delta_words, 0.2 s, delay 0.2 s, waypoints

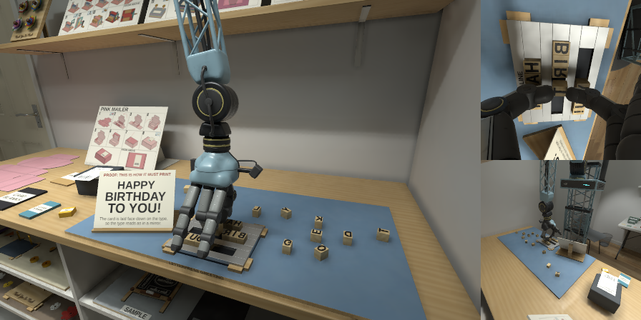R -64 322 496, -5 99 -11, -36 -12 -92, 16, tips 0 -22 158, 30 118 163, 0 17 160, -30 115 165. Camera 374, -1 31 95, 100 3 0

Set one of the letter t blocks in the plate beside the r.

R right 4 down 6 near 1 tipaway 0 close 15t500502499i500499500m500496498r500500500
